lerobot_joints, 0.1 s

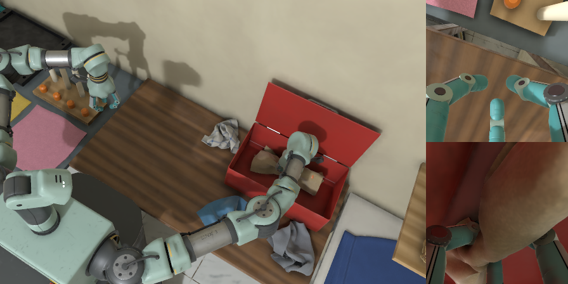R joints 96 43 -104 48 127 -93 -149, 640 -451 41, 14 0 -99, -99 -2 -14, 5, tips 0 -17 145, 8 1 143, -6 -1 144. L joints 102 44 -92 103 -119 117 70, 486 228 115, 0 0 -100, 65 76 0, 26, tips 0 21 147, 18 -10 147, -19 -10 147. Torso joints 239. Base. Camera -85 -412 1232, 49 18 -85, 49 -87 10
{"right_j1.pos": 96.3, "right_j2.pos": 42.7, "right_j3.pos": -103.8, "right_j4.pos": 47.6, "right_j5.pos": 127.1, "right_j6.pos": -93.5, "right_j7.pos": -149.1, "right_grip.pos": 3, "right_thumb_x.pos": 0.0, "right_thumb_y.pos": -17.1, "right_thumb_z.pos": 144.9, "right_index_x.pos": 8.1, "right_index_y.pos": 1.1, "right_index_z.pos": 143.1, "right_middle_x.pos": -5.5, "right_middle_y.pos": -0.9, "right_middle_z.pos": 144.0, "left_j1.pos": 102.4, "left_j2.pos": 43.7, "left_j3.pos": -91.7, "left_j4.pos": 102.5, "left_j5.pos": -118.9, "left_j6.pos": 116.6, "left_j7.pos": 69.7, "left_grip.pos": 18, "left_thumb_x.pos": 0.0, "left_thumb_y.pos": 21.1, "left_thumb_z.pos": 146.8, "left_index_x.pos": 18.2, "left_index_y.pos": -10.3, "left_index_z.pos": 146.6, "left_middle_x.pos": -18.6, "left_middle_y.pos": -10.5, "left_middle_z.pos": 146.6, "t1.pos": 238.5, "forward.pos": 0.0, "left.pos": 0.0, "turn_left.pos": 0.0}

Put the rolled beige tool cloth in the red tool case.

{"right_j1.pos": 94.6, "right_j2.pos": 41.8, "right_j3.pos": -103.8, "right_j4.pos": 45.6, "right_j5.pos": 127.2, "right_j6.pos": -92.9, "right_j7.pos": -150.7, "right_grip.pos": 3, "right_thumb_x.pos": 0.0, "right_thumb_y.pos": -3.8, "right_thumb_z.pos": 138.6, "right_index_x.pos": -10.1, "right_index_y.pos": -6.1, "right_index_z.pos": 132.4, "right_middle_x.pos": 13.8, "right_middle_y.pos": -8.3, "right_middle_z.pos": 131.5, "left_j1.pos": 102.4, "left_j2.pos": 43.3, "left_j3.pos": -91.8, "left_j4.pos": 102.1, "left_j5.pos": -118.9, "left_j6.pos": 116.6, "left_j7.pos": 69.5, "left_grip.pos": 18, "left_thumb_x.pos": 0.0, "left_thumb_y.pos": 21.2, "left_thumb_z.pos": 147.0, "left_index_x.pos": 18.6, "left_index_y.pos": -10.2, "left_index_z.pos": 147.2, "left_middle_x.pos": -19.3, "left_middle_y.pos": -10.8, "left_middle_z.pos": 146.7, "t1.pos": 238.0, "forward.pos": 0.1, "left.pos": 0.0, "turn_left.pos": 0.0}
